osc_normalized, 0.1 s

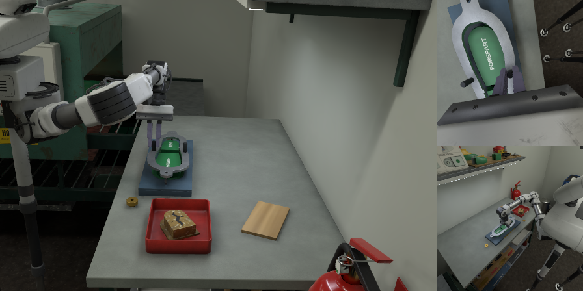R 565 70 87, -1 -31 -95, -100 0 1, 12. Base. Camera 685 -1203 607, 6 92 -38, 100 -4 5

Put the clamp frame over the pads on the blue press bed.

[0.000, 0.000, -0.013, 0.000, 0.000, 0.000, 1.00, 0.000, 0.000, 0.000]
